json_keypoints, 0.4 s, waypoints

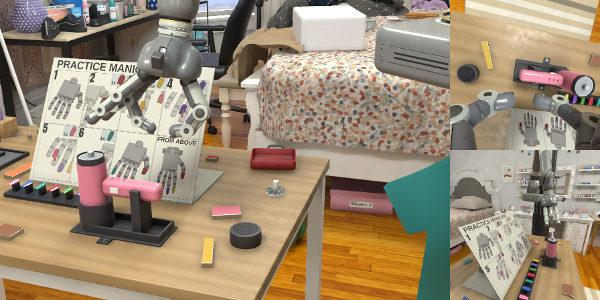R 315 521 203, -4 23 -97, 71 70 13, 24, tips 0 -26 157, 30 123 158, 0 22 159, -30 124 158. Base. Camera -633 968 558, 80 -49 -35, -53 -85 -2
{"arm": {"points": [320.0, 494.0, 319.5, 299.2, 505.6, 199.8, 330.6, 536.6, 205.6], "thumb": [0.0, -26.1, 157.4], "index": [30.3, 123.3, 158.2], "middle": [0.0, 21.7, 159.3], "ring": [-30.3, 123.5, 157.9]}, "base": [0.0, 0.0, 0.000]}

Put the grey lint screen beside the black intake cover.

{"arm": {"points": [401.7, 546.8, 324.0, 371.7, 585.9, 212.1, 415.6, 600.4, 215.0], "thumb": [0.0, -26.2, 158.1], "index": [30.3, 124.2, 157.2], "middle": [0.0, 24.0, 160.0], "ring": [-30.3, 125.0, 157.3]}}
